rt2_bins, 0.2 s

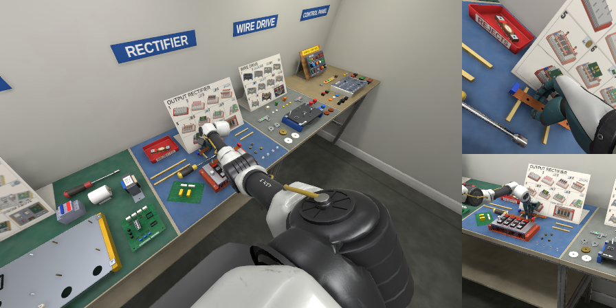R 646 -375 18, 4 0 -100, 100 7 4, 19, tips 15 30 125, 24 64 126, 6 65 125, -10 40 66, -21 39 59. Base. Head -40 48. Camera 54 -55 699, 51 -43 -74, -64 -77 0

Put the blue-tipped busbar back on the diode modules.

0 128 128 129 128 128 128 249 130 136 125 127 123 126 128 124 126 128 128 126 128 128 126 128 128 128 128 128
